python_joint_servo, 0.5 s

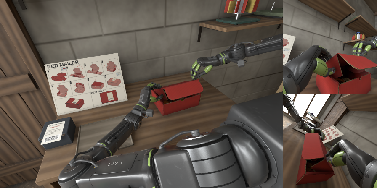R joints 123 44 -135 102 17 24 83, 503 -69 1005, 16 47 -87, 28 82 50, 0, tips 14 42 123, 22 51 126, 4 50 125, -12 51 122, -28 53 109. L joints 40 61 -64 108 58 25 44, 503 128 962, 35 -90 -27, -66 -4 -75, 34, tips 15 -23 125, 21 -71 125, 4 -72 125, -12 -72 122, -28 -74 109. Torso joints 359. Base. Camera -64 351 1379, 80 -17 -57, -26 -96 -8
right.servo_j([2.143, 0.761, -2.358, 1.776, 0.291, 0.426, 1.450])
right.gripper.move(0.000)
right.move_thumb(0.014, 0.042, 0.123)
right.move_index(0.022, 0.051, 0.126)
right.move_middle(0.004, 0.050, 0.125)
right.move_ring(-0.012, 0.051, 0.122)
right.move_little(-0.028, 0.053, 0.109)
left.servo_j([0.696, 1.072, -1.111, 1.879, 1.013, 0.433, 0.760])
left.gripper.move(0.034)
left.move_thumb(0.015, -0.023, 0.125)
left.move_index(0.021, -0.071, 0.125)
left.move_middle(0.004, -0.072, 0.125)
left.move_ring(-0.012, -0.072, 0.122)
left.move_little(-0.028, -0.074, 0.109)
torso.move(0.359)
base.move(0.000, 0.000, 0.000)

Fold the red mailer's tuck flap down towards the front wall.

right.servo_j([1.738, 0.948, -2.135, 1.586, 0.304, 0.710, 1.141])
right.move_thumb(0.015, 0.045, 0.123)
right.move_index(0.022, 0.049, 0.125)
right.move_middle(0.005, 0.049, 0.125)
right.move_little(-0.027, 0.053, 0.109)
left.servo_j([0.694, 1.071, -1.109, 1.881, 1.017, 0.430, 0.756])
left.gripper.move(0.033)
left.move_index(0.021, -0.070, 0.125)
left.move_middle(0.004, -0.071, 0.125)
left.move_ring(-0.012, -0.071, 0.122)
left.move_little(-0.028, -0.073, 0.109)
torso.move(0.358)
